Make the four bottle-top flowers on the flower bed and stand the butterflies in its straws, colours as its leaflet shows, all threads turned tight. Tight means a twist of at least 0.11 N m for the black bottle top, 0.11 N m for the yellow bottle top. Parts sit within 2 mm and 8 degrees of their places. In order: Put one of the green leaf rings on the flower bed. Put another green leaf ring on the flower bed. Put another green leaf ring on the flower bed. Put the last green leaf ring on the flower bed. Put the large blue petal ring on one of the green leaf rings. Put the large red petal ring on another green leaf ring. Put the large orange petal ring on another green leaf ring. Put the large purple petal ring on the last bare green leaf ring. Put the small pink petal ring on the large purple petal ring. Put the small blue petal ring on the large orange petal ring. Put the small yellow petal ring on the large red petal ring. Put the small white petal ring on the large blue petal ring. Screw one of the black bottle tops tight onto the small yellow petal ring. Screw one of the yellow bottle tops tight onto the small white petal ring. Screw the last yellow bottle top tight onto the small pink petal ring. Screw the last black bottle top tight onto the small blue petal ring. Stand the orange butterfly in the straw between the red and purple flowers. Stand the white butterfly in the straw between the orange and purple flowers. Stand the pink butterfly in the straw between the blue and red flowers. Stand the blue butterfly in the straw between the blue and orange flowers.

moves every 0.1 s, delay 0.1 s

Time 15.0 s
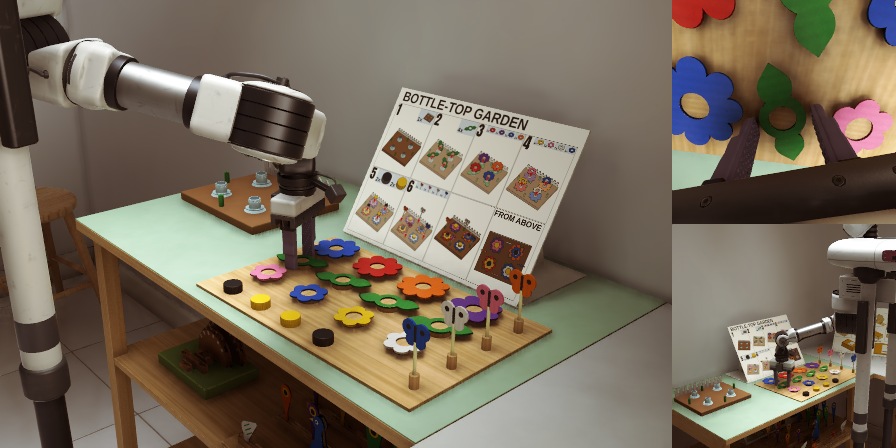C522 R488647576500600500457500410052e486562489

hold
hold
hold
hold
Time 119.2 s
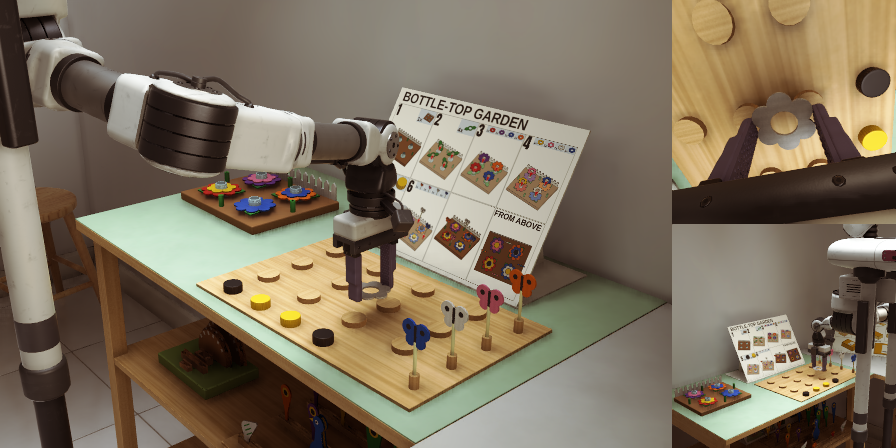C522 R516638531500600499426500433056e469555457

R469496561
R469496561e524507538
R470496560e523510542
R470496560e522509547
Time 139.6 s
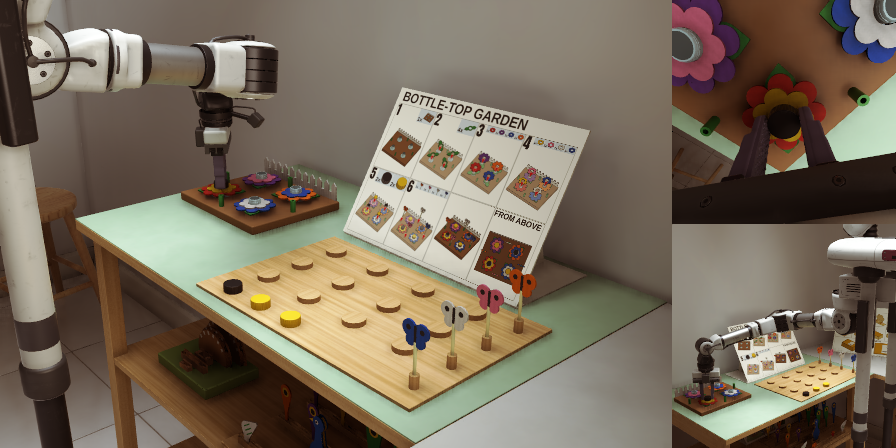C522 R442641658500600499496499400030e470563574

R500500500501555500500
R500500500502555500500
R500500500502555500500
R500501500501555500500
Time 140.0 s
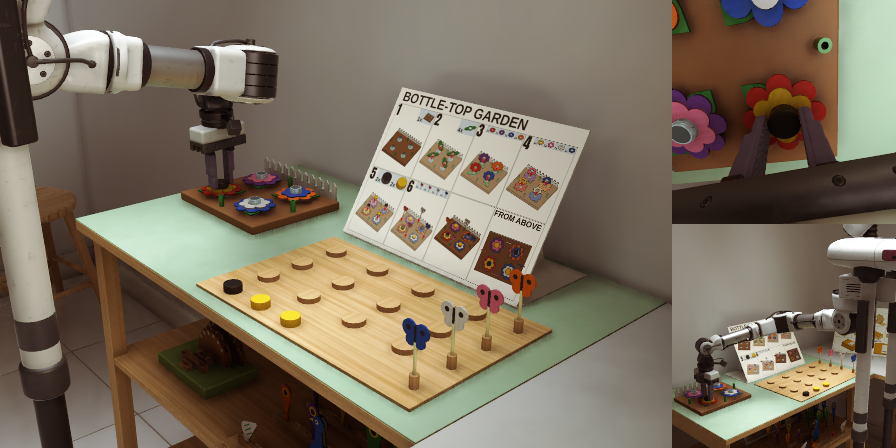C522 R442641658500600500423500436030e470564574

R500501500501555500500e499509498
R500501500501555500500
R500501500501555500500
R500501500501555500500
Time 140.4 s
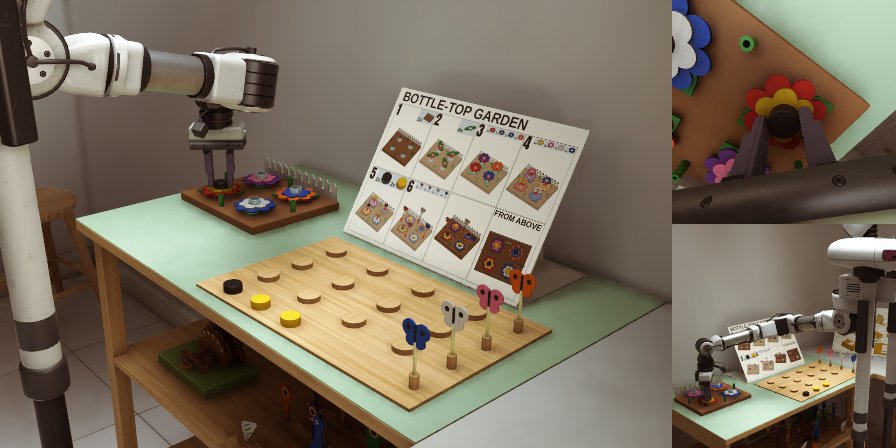C522 R442641658500600500401500513030e470567573

R500501500501556501500
R500501500501556501500
R500501500501555500500
R500501500501555500500
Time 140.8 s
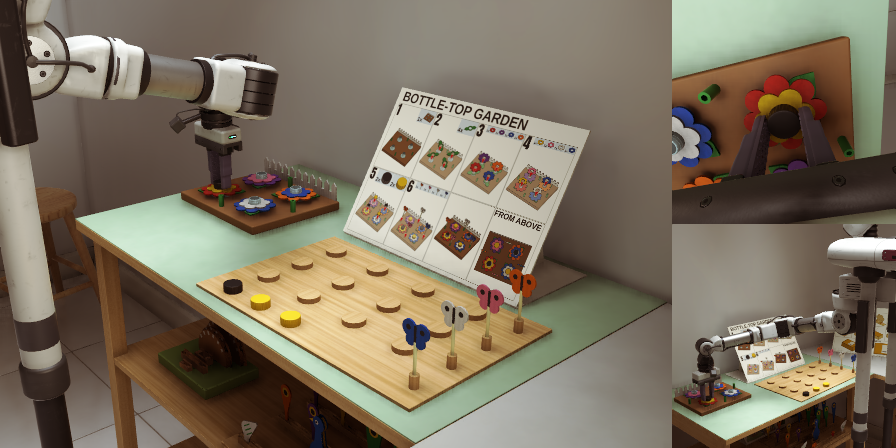C522 R442641658500600500443500582030e469570573

R500501500501555500500e498512497
R500501500501555501500
R500501500501555501500
R500501500501552500500
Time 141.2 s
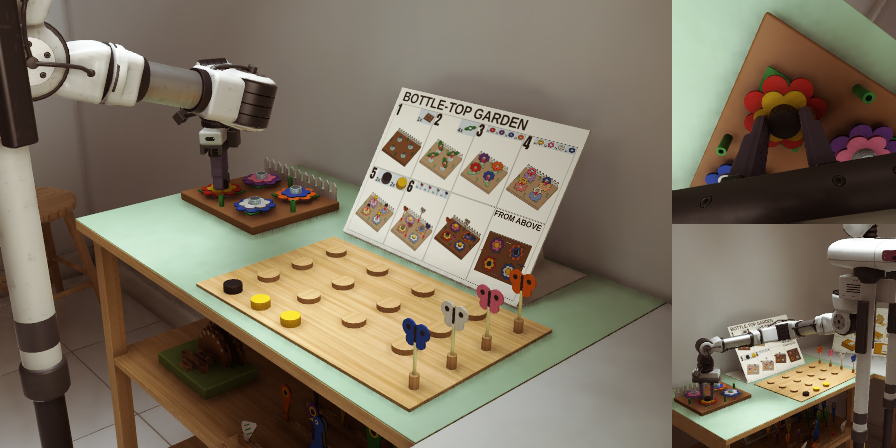C522 R442641658500600500522501598031e468574572

R500501500501533500506
R500500500501512500500
hold
hold
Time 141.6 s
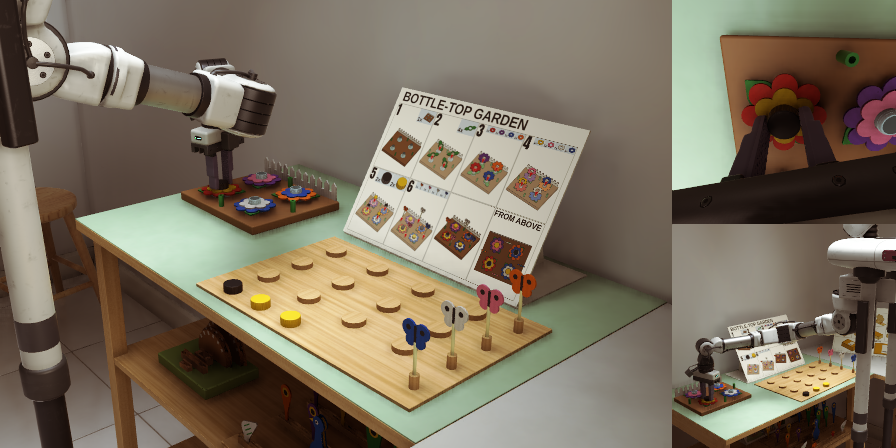C522 R442641658500600500557500582030e468576572

hold
hold
R500500500500502500500
R500500500500503500500
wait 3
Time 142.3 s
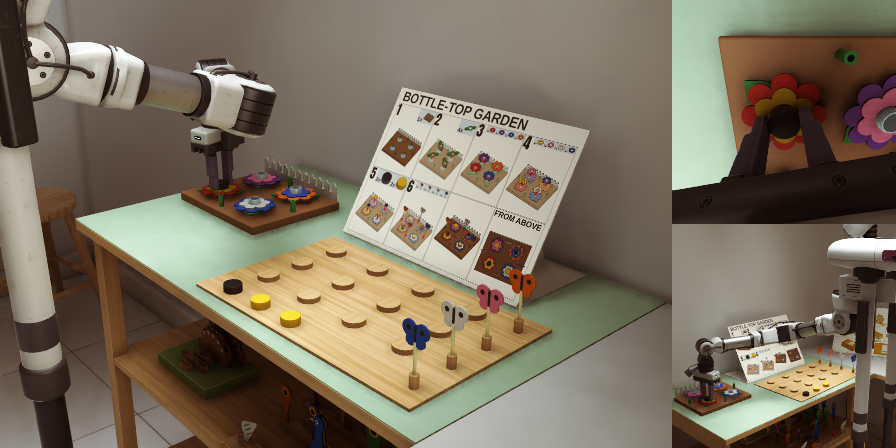C522 R442641658500600500559500581030e468577572

hold
hold
R500500501
hold
hold
R500500501500501500510
R500500501500501500509
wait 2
R500496500
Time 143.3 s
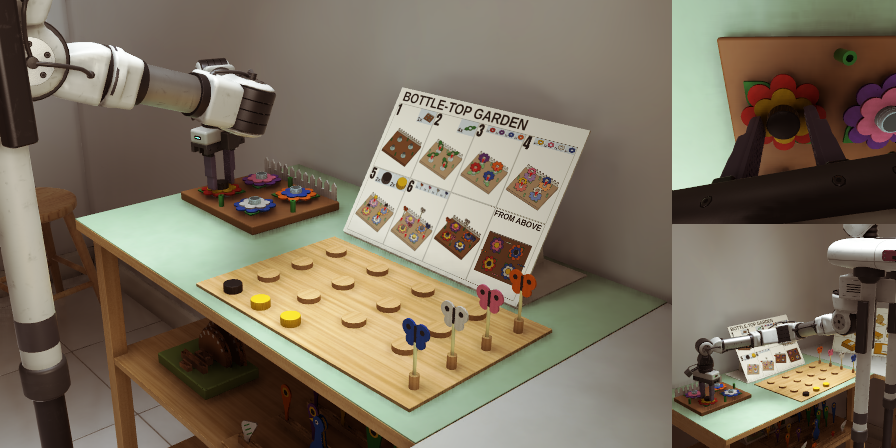C522 R442641658500600499560500580040e467576572

R500490499
R502485493500497500500
R505483483500493500500
R510487469500487500500
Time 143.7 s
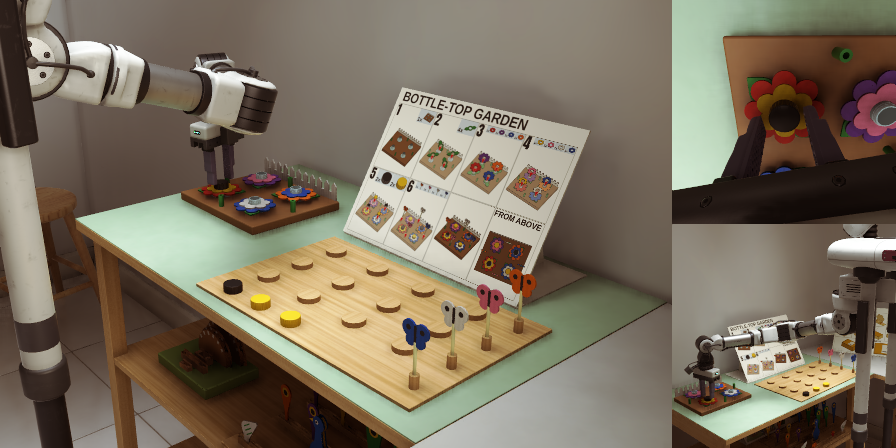C522 R442637657500600500558500581039e469575571

R515495453500480500500
R519500443499476500503
R521501438499474500500
R521501436499473500500
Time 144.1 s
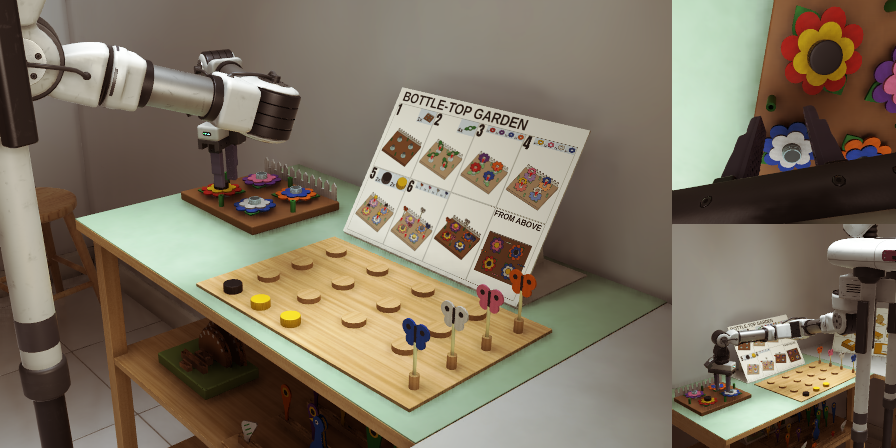C522 R448634639501600501535499594039e480575554

R521501436498473500500
R521501436498473500500e512497436
R521501436499473500500e508493433
R520501436499473500500e504488431
